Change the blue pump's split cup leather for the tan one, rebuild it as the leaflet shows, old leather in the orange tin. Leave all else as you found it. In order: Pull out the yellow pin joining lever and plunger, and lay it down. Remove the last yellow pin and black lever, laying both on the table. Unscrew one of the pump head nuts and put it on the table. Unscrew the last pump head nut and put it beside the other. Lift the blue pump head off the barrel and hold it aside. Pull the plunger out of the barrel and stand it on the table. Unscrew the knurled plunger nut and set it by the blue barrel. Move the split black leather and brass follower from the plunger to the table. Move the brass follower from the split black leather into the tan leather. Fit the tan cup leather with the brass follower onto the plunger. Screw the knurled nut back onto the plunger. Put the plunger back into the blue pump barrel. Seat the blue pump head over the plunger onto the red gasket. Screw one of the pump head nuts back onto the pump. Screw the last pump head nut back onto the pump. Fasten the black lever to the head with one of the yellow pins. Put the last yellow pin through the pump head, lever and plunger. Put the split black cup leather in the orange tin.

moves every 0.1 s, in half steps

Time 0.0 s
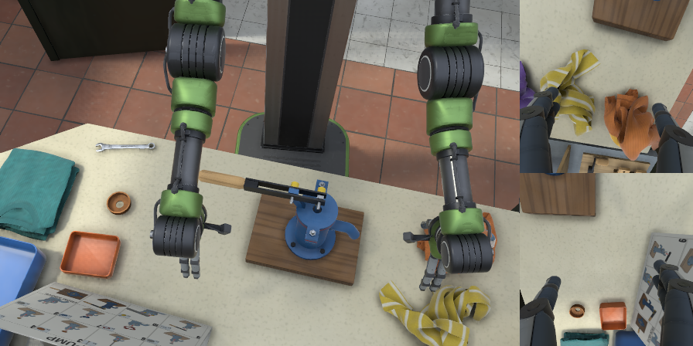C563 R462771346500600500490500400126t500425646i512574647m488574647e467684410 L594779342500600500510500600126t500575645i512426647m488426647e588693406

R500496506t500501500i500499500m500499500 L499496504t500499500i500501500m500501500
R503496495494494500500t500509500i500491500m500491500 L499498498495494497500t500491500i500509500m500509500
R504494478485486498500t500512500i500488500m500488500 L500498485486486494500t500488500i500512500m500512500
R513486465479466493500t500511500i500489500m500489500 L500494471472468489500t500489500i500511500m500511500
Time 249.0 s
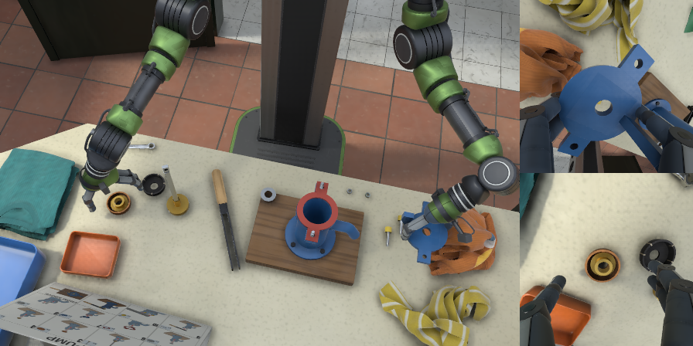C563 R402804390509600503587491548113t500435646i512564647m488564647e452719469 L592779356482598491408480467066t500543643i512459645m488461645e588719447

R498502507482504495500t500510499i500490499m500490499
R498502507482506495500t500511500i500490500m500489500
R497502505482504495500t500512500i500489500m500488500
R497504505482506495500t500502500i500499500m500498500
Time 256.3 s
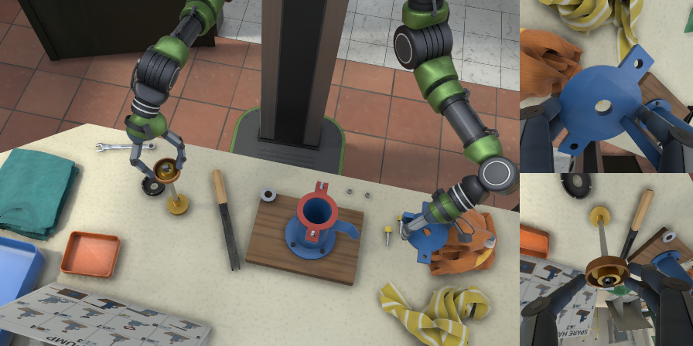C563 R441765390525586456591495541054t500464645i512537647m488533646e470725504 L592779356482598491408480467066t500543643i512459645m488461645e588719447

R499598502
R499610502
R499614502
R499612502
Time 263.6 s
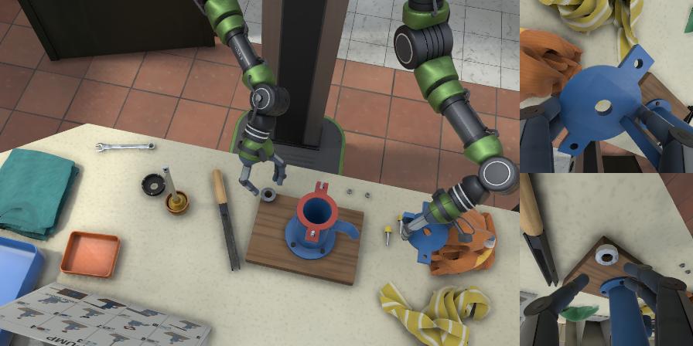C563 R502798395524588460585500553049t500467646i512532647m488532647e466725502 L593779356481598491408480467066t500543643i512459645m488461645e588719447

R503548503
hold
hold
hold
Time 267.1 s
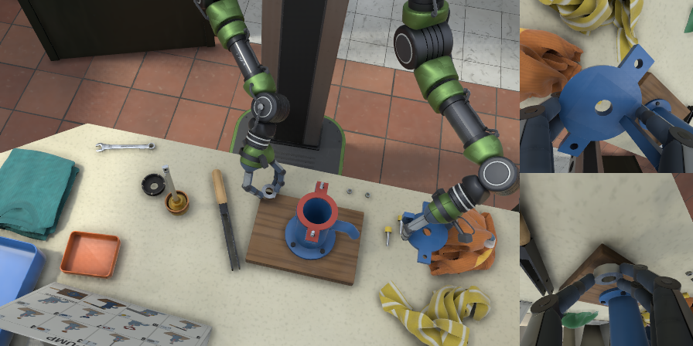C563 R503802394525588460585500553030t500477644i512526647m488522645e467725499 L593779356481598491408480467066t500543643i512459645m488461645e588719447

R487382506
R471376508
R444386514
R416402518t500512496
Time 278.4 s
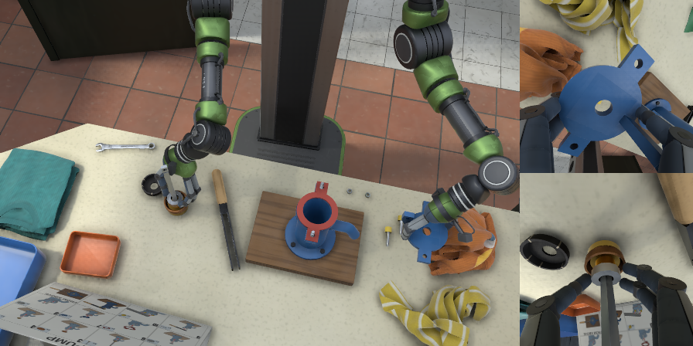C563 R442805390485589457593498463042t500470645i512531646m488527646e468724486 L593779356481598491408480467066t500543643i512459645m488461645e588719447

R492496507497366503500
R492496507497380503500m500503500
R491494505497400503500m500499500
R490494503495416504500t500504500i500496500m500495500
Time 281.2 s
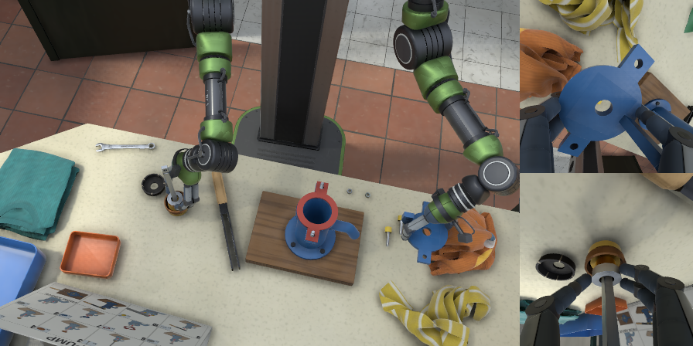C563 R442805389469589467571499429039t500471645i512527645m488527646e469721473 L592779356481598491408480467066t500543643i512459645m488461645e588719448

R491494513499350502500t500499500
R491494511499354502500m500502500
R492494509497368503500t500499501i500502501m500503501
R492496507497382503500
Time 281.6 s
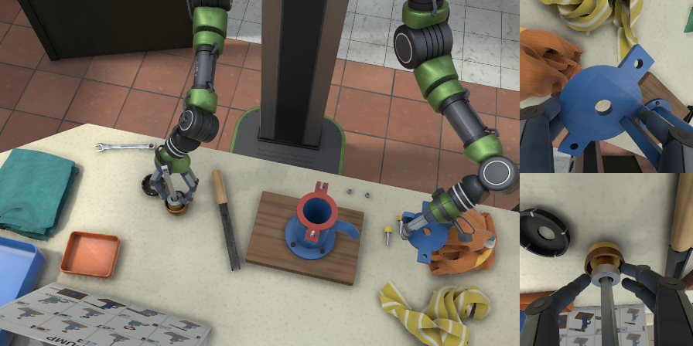C563 R442805390501589455600498498043t500469645i512529646m488529646e468725494 L592779356481598491408480467066t500543643i512459645m488461645e588719447

R491496505495400504500t500499501i500502501
R490494503494416502500t500504500i500497500m500496500
R490494501494436502500t500505500i500496500
R491494498494452502500t500501500i500496500m500495500
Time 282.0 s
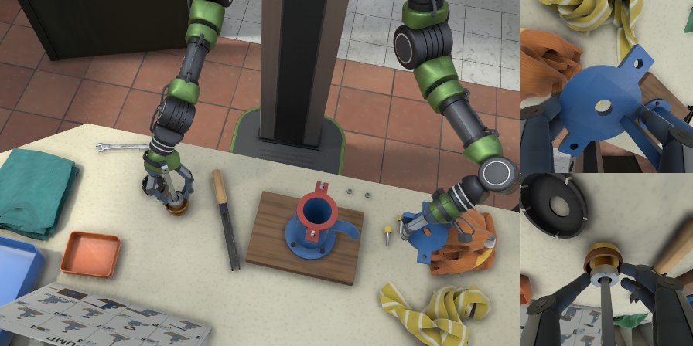C563 R441804390521589459591498542039t500471646i512527646m488527646e468725499 L592779356481598491408480467066t500543643i512459645m488461645e588719447

R496496499497468503500t500499500i500496500m500495500
Ri500496500
R499500502498500501500t500504499i500499500m500499500
R501500504500516500500t500511498i500496499m500496499
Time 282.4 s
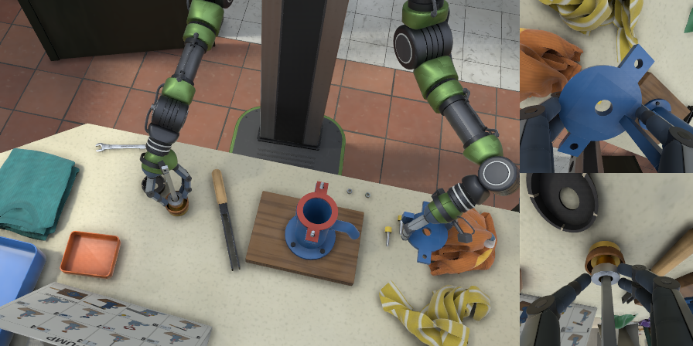C563 R441804390523588459587500549036t500471645i512524646m488524646e468725499 L592779356482598491408480467066t500543643i512459645m488461645e588719447

R501502504500534500500t500516496i500492498m500492498
R504504505502550499500t500515496i500492498m500490497
R506504505500568500500t500515495i500491497m500489496
R506504505500584500500
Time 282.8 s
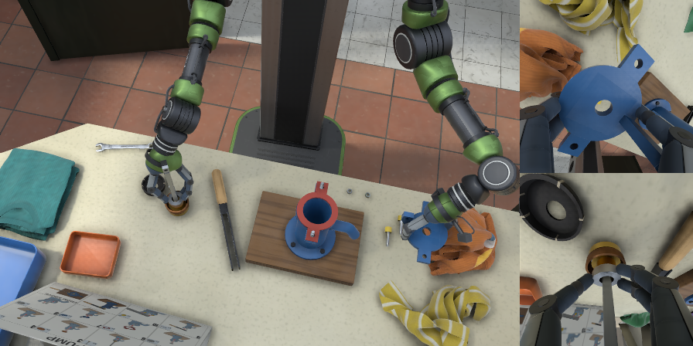C563 R441805390513589455597499525030t500474645i512521645m488522645e468725499 L592779356482598491408480467066t500543643i512459645m488461645e588719447

R507502502501604502500t500516495i500490497m500488497
R506502500501620502500
R506502498501636502500
R505502496501648504500
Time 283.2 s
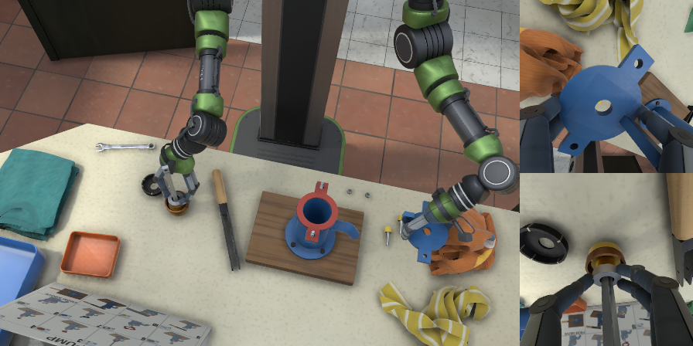C563 R442805390484589456593498462030t500475644i512522645m488522645e468725491 L593779356481598491408480467066t500543643i512459645m488461645e588719447

R502502493503654503500
R502502493503650503500
R499502496505626503500
R498502499505598503500
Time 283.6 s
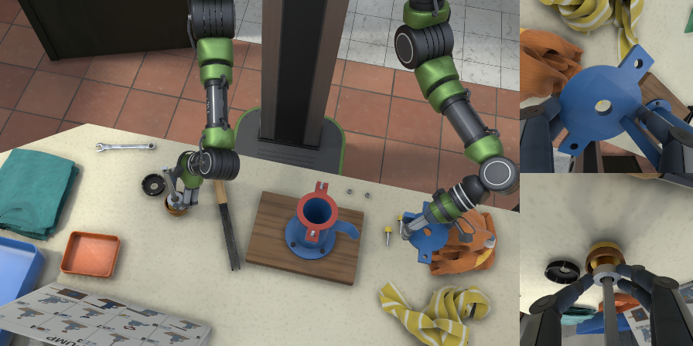C563 R443805389458588479542498409030t500475644i512522645m488522645e469719466 L593779356481598491408480467066t500543643i512459645m488461645e588719447

R494502502504562501500
hold
hold
hold
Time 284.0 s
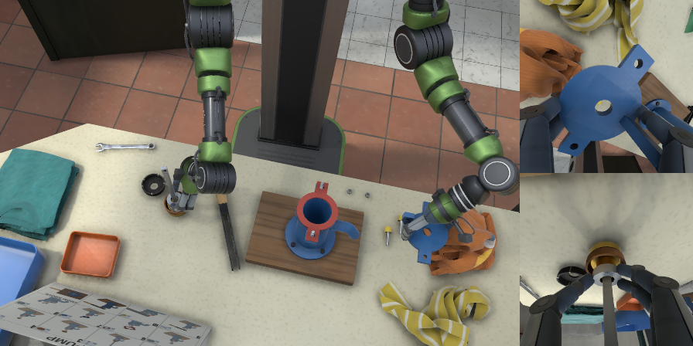C563 R443804389455588488523499403030t500475644i512522645m488522645e469715455 L593779356481598491408480467066t500543643i512459645m488461645e588719447

hold
hold
R493500506502488501500t500511497i500492498m500491498
R493498506502470501500t500504499i500497499m500497499
R492498509502434499500t500499500i500501500m500501500
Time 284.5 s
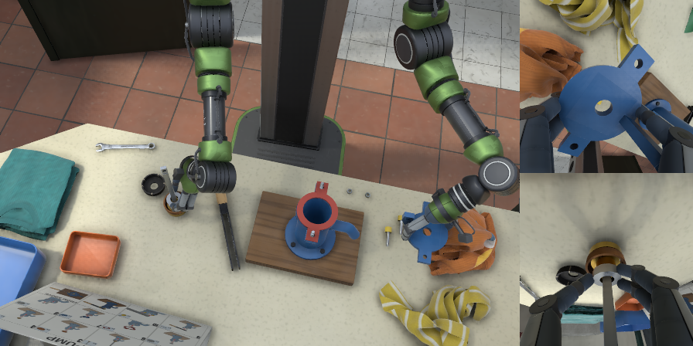C563 R442804389455588487528500404031t500474645i512522645m488522645e469716457 L593779356481598491408480467066t500543643i512459645m488461645e588719447

R493498510502398499500t500498500i500502500m500502500
R491498513500368500500t500498500i500504500m500504500
R491498513501352502500t500497500i500505500m500505500
R489496512499348502500
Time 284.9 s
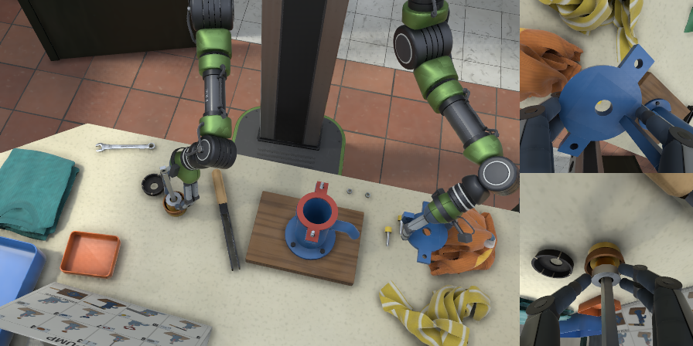C563 R442805389472589464577499436038t500470645i512526646m488526645e468723479 L592779356481598491408480467066t500543643i512459645m488461645e588719447

R491494511499352504500i500502500
R490494509497366503500i500502501m500502501
R492494507497382503500m500502501
R493494504494400502500i500502500
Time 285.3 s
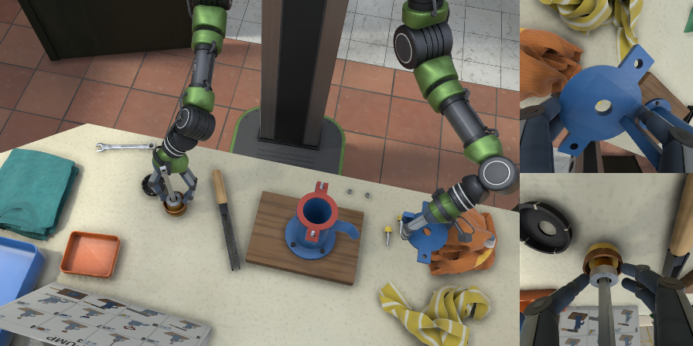C563 R442805390505589455600498506044t500468645i512529646m488529646e468725497 L592779356481598491408480467066t500543643i512459645m488461645e588719447

R492494502494416502500t500499500i500497500m500497500
R492496502495436504500i500496500m500496500
R492496500497452503500
R494496502497470503500i500496500m500496500
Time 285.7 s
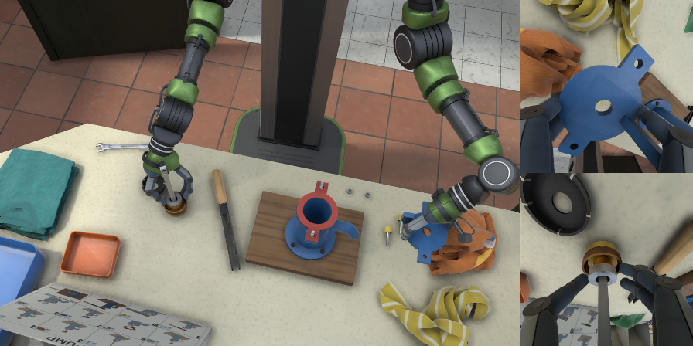C563 R441804390521589459590499544042t500467645i512526646m488526646e468725499 L592779356482598491408480467066t500543643i512459645m488461645e588719447

Ri500496500m500496500
R499498502498500501500t500504500i500498500m500498500
R499500502500514500500t500511499i500494499m500495499
R503504503500534500500t500506500i500499500m500499500
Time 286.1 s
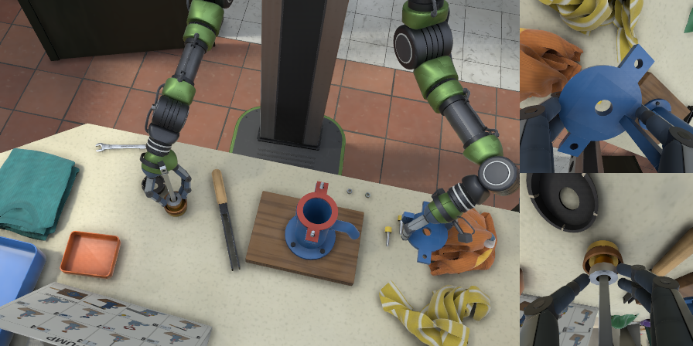C563 R441804390523588459588500548036t500469645i512522646m488523646e468725499 L592779356482598491408480467066t500543643i512459645m488461645e588719447

R504504505502550499500t500503499i500497499m500497499
R506504505500568500500t500508497i500493498m500494498
R505502503500584500500t500514496i500490497m500490497
R504500501499602502500
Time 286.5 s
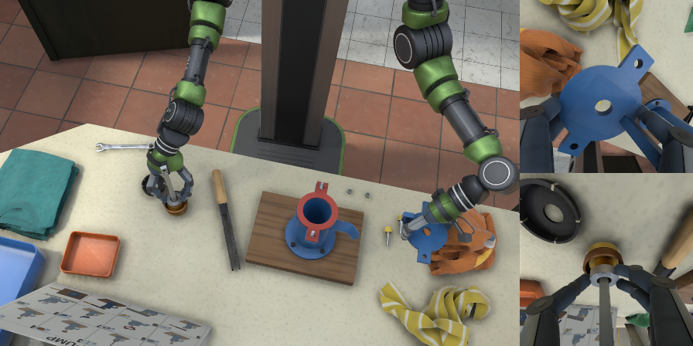C563 R441805390510589455598499519032t500471644i512519645m488520645e468725498 L592779356482598491408480467066t500543643i512459645m488461645e588719447

R504500501499620502500t500515496i500491498m500490498
R506500498501636502500m500489498
R506500498501648502500
R505500496503652503500i500490497m500488497
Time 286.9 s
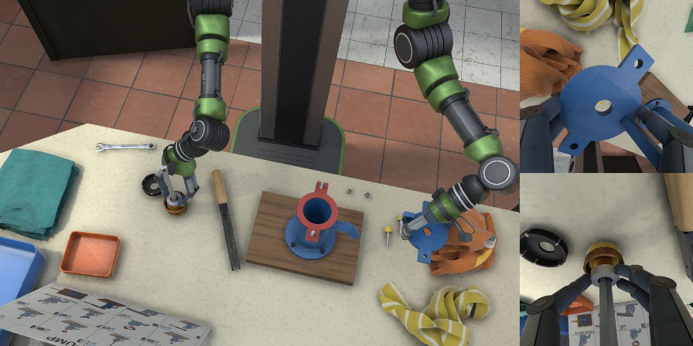C563 R442805389479588458588498453031t500473644i512520646m488521646e468724485 L593779356481598491408480467066t500543643i512459645m488461645e588719447

R503500495505650503500
R501500498505626503500
R498498501504596501500t500510498i500492498m500491498
R497496505504548501500t500503499i500497499m500497499
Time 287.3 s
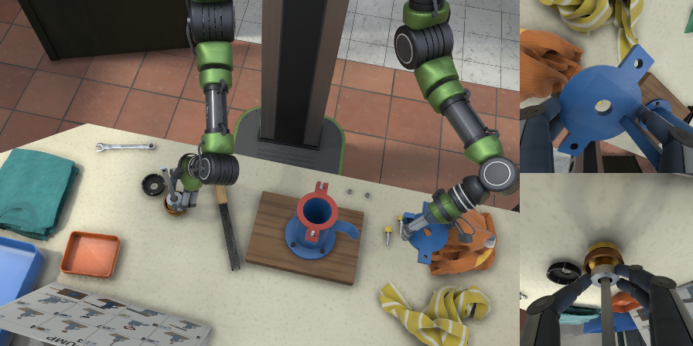C563 R442805388456588482536499407031t500472644i512519646m488521646e470717460 L593779356481598491408480467066t500543643i512459645m488461645e588719447

R496494507504502499500t500499500i500501500m500501500
R495496512504448499500t500498500i500502500m500502500
R494496514501402498500t500497500i500503500m500503500
R492498515500370500500t500496500i500503500m500504500
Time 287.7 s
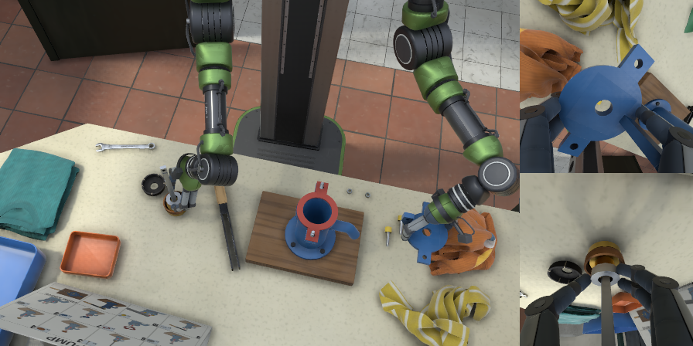C563 R442805389460589478548500412036t500470644i512523646m488523646e469719465 L592779356481598491408480467066t500543643i512459645m488461645e588719448

R491496513500352500500i500503500
R491496511499350502500t500499500
R490494509499354502500t500502500
R492496509497366503500i500505500m500504500
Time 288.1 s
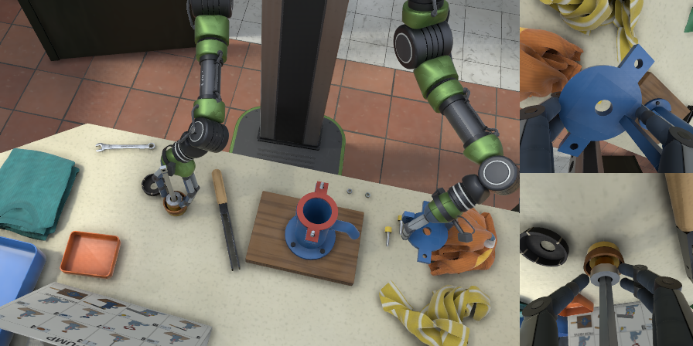C563 R442805389488589457596499471041t500468644i512525646m488526646e468725490 L593779356481598491408480467066t500543643i512459645m488461645e588719447

R492496507497380503500
R493494504496398501500t500500501
R492494502496416501500t500499501i500496500m500496500
R492494500494436502500t500499501i500496501m500496501
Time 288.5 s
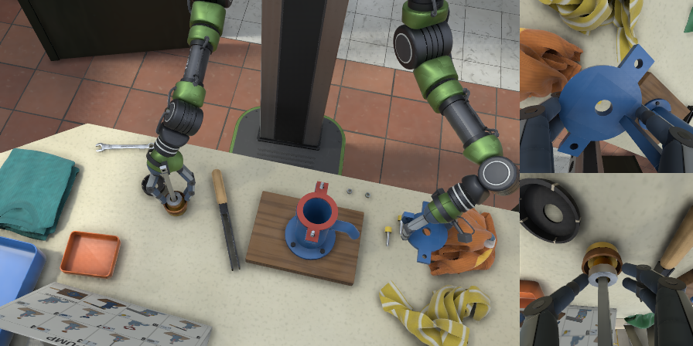C563 R442805390515589458595498530045t500467645i512529646m488529646e468725499 L592779356481598491408480467066t500543643i512459645m488461645e588719447

R492496500494452502500
R494496500496468501500i500496500m500496500
Rt500503499i500498499m500498499
R499498502498500501500t500509498i500494498m500495498
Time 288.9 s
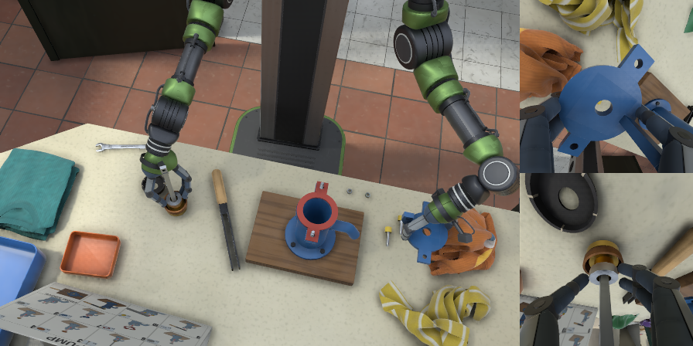C563 R441804390524589460587499550040t500467646i512524646m488524646e468725498 L592779356481598491408480467066t500543643i512459645m488461645e588719447

R501500504498516501500t500515497i500491498m500491498
R504502505500534500500t500517495i500489497m500489497
R506504505500552500500t500514496
R506504505502570499500t500516496i500488497m500492498
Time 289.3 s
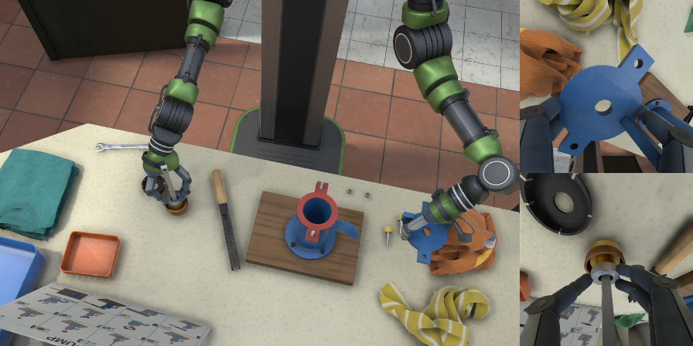C563 R441804390519589457592499538031t500472644i512521646m488519645e468725499 L592779356482598491408480467066t500543643i512459645m488461645e588719447

R505504503501584502500t500515496
R505504503501604502500m500493499
R504504501501620502500
R506504498501636504500
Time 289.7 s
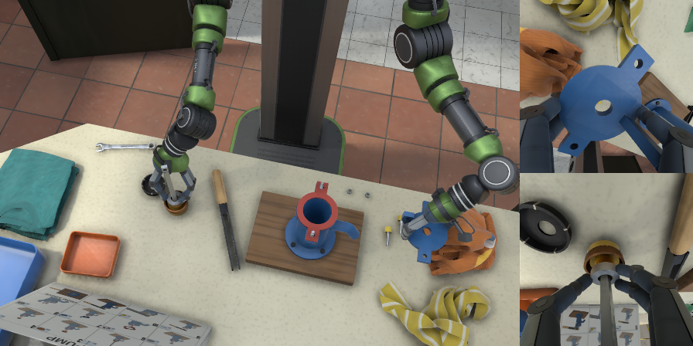C563 R442804390497589454599498489030t500472645i512521646m488518645e468725495 L593779356481598491408480467066t500543643i512459645m488461645e588719447

R505504496501648504500
R505504496503652503500
R503504495503650503500
R501504496505626503500
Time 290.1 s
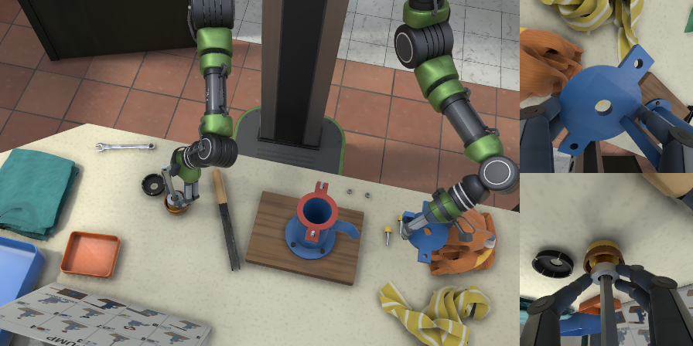C563 R442804389465588470562498422030t500472645i512520646m488518644e469721472 L593779356481598491408480467066t500543643i512459645m488461645e588719447

R499504498505598503500
R496504501504562501500
hold
R495504506
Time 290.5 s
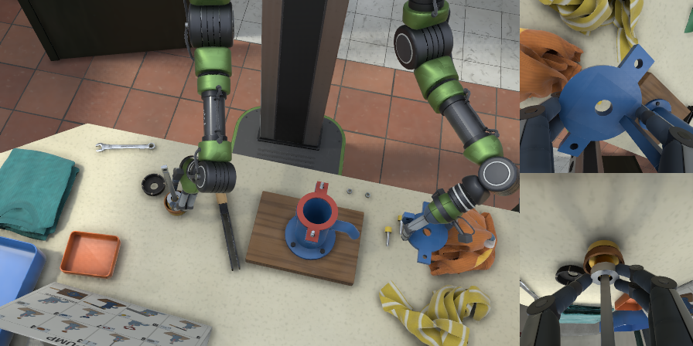C563 R442804389455588488524499403030t500472645i512520646m488518644e469715455 L593779356481598491408480467066t500543643i512459645m488461645e588719447

hold
hold
hold
R496502507502488501500t500512497i500491497m500496499
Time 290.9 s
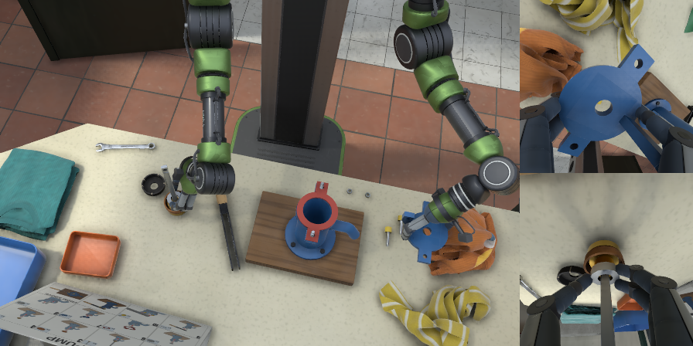C563 R442804389455588489523499403030t500472645i512520646m488518644e469714454 L593779356481598491408480467066t500543643i512459645m488461645e588719447

R496500507502470501500t500504499i500497499m500498500
R495502510502432499500t500499500i500501500m500501500
R493502512502396499500t500498500i500502500m500502500
R492500515502368499500t500497500i500503500m500504501
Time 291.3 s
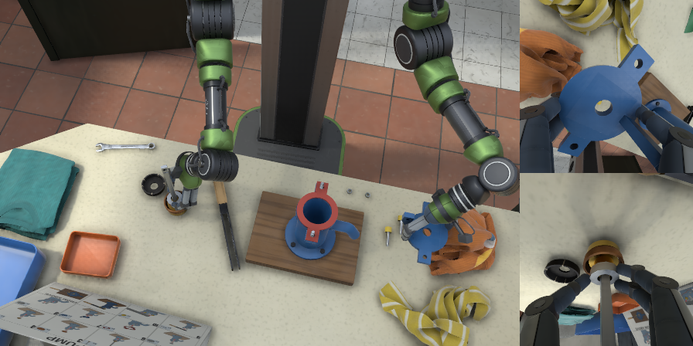C563 R442804389462589474556499417034t500469645i512523646m488518643e469719465 L593779356481598491408480467066t500543643i512459645m488461645e588719447

R490500515501352502500t500497500i500504500m500506501
R489498514501350502500
R489496512499354504500t500499500m500505501
R490496509499366502500t500502500
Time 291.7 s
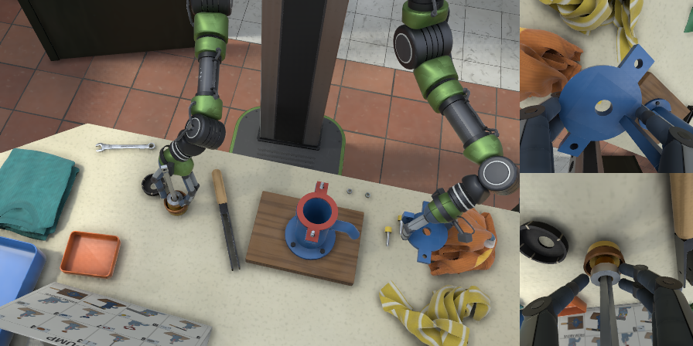C563 R442805390493590456598498481041t500467645i512526646m488524645e468725490 L592779356481598491408480467066t500543643i512459645m488461645e588719447

R492496507497380503500
R491494505494400502500i500504500m500504500
R490494503494416502500t500503501i500497501m500499502
R490494503494436502500t500504501
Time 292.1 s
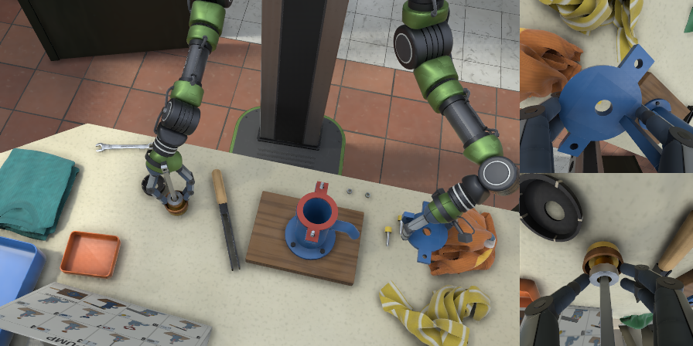C563 R442805390518589458594498535040t500469645i512526647m488526646e468725499 L592779356481598491408480467066t500543643i512459645m488461645e588719447

R492496500495452504500t500499500m500497501
R494496502497468503500t500501500i500499500m500499500
Rt500506498i500497498m500496498
R499498502498500501500t500514496i500491497m500491497
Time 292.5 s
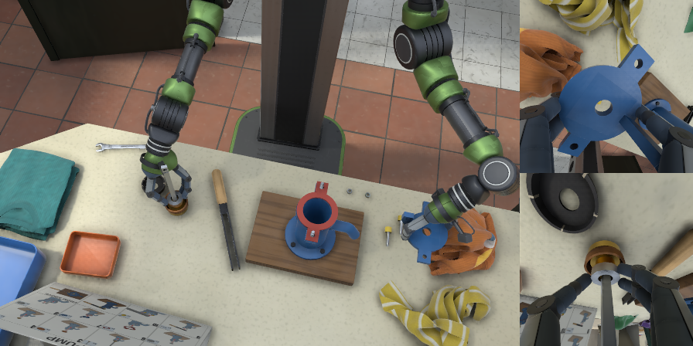C563 R441805390524589461586500550034t500472645i512523646m488523646e468725499 L592779356482598491408480467066t500543643i512459645m488461645e588719447

R499500502500516500500t500514496i500490497m500491497
R503502503500534500500
R504504505500550500500t500510498i500492498m500495499
R506504505500568500500t500511497
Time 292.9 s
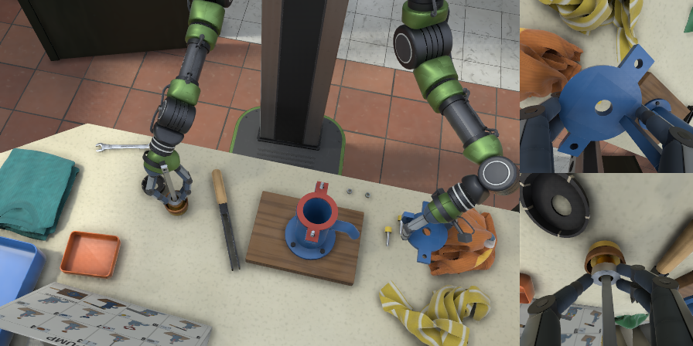C563 R441805390517589457594499534031t500473645i512522646m488520645e468725499 L592779356482598491408480467066t500543643i512459645m488461645e588719447

R506504505500584500500t500513497i500491498m500494499
R505504503501604502500t500515496i500490497m500493499
R506504500501620504500i500489497
R506504498501636504500
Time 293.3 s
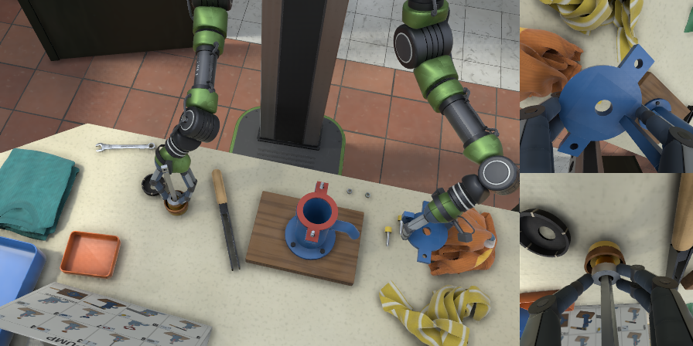C563 R442805390492589455598499480030t500474645i512522646m488520645e468725495 L592779356482598491408480467066t500543643i512459645m488461645e588719447

R505504496501648504500m500492498
R505504494501652504500
R505504494503650503500
R501504496505626503500
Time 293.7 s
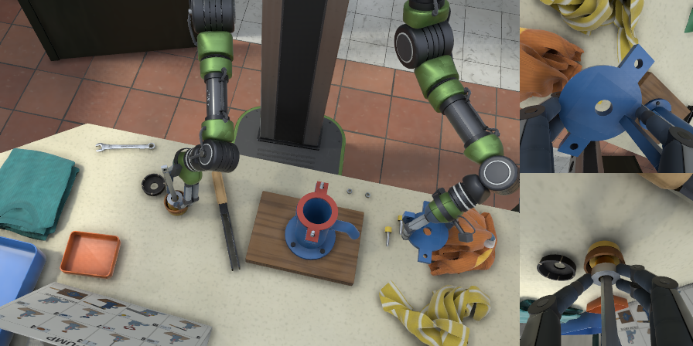C563 R442805389461588473554499416030t500473645i512521646m488520645e469721472 L593779356481598491408480467066t500543643i512459645m488461645e588719447

R499502498505596503500t500511497i500492498m500494499
R496500501504548501500t500504499i500497499m500498500
R495498506504502499500t500499500i500501500m500501500
R494498508501448498500t500499500i500503500m500503500
